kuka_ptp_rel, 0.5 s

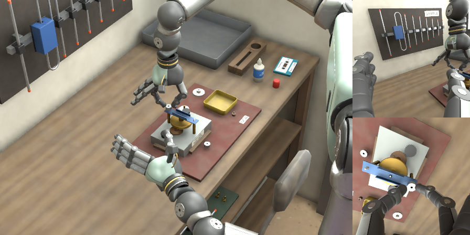R joints 106 33 -115 93 -73 13 145, 567 -207 124, 0 0 -100, 100 6 0, 14, tips 0 -17 145, 23 103 129, 0 15 147, -23 102 129. L joints 0 9 5 114 -50 0 101, 577 72 225, 66 -74 14, -70 -67 -24, 126, tips 0 76 145, 23 -74 147, 0 -74 147, -23 -74 147. Torso joints 679. Base. Camera 278 1133 1249, 15 -74 -65, -98 -19 -1

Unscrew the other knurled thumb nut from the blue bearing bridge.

R: PTP_REL {A1 3.94, A2 -1.43, A3 -6.77, A4 1.28, A5 5.48, A6 2.57, A7 -44.70}
R: GRIP(0.0)
R: SET_thumb({thumb_x 0.0, thumb_y 4.5, thumb_z -1.6})
R: SET_index({index_x 0.0, index_y -4.9, index_z 3.9})
R: SET_middle({middle_x 0.0, middle_y -7.2, middle_z -3.5})
R: SET_ring({ring_x 0.0, ring_y -5.4, ring_z 4.5})
L: PTP_REL {A1 0.04, A2 0.01, A3 0.01, A4 0.03, A5 -0.01, A6 -0.04, A7 0.06}
